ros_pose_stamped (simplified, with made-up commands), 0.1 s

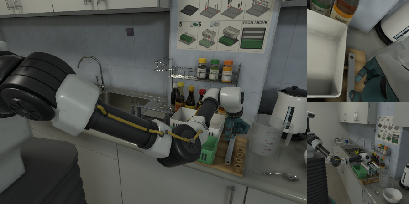R 492 -618 919, -8 11 -99, 77 -63 -13, 11, tips 15 28 124, 15 65 125, 7 43 74, -10 40 66, -22 39 60. Base. Camera -266 -457 1376, 90 21 -38, 22 -98 -1
pose: {position: {x: 0.4918, y: -0.6181, z: 0.9192}, orientation: {x: -0.902, y: -0.426, z: 0.011, w: 0.068}}
gripper: {position: 0.0111}
thumb: {thumb_x: 0.0147, thumb_y: 0.0281, thumb_z: 0.1242}
index: {index_x: 0.0150, index_y: 0.0652, index_z: 0.1252}
middle: {middle_x: 0.0066, middle_y: 0.0434, middle_z: 0.0737}
ring: {ring_x: -0.0099, ring_y: 0.0401, ring_z: 0.0658}
little: {little_x: -0.0215, little_y: 0.0388, little_z: 0.0595}
base: {forward: 0.0000, left: 0.0000, turn_left: 0.000}

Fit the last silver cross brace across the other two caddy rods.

pose: {position: {x: 0.4889, y: -0.6208, z: 0.9210}, orientation: {x: -0.962, y: -0.262, z: 0.013, w: 0.082}}
thumb: {thumb_x: 0.0146, thumb_y: 0.0280, thumb_z: 0.1242}
index: {index_x: 0.0148, index_y: 0.0655, index_z: 0.1253}
middle: {middle_x: 0.0066, middle_y: 0.0435, middle_z: 0.0734}
ring: {ring_x: -0.0099, ring_y: 0.0402, ring_z: 0.0657}
little: {little_x: -0.0212, little_y: 0.0389, little_z: 0.0593}
base: {forward: 0.0000, left: 0.0002, turn_left: 0.000}
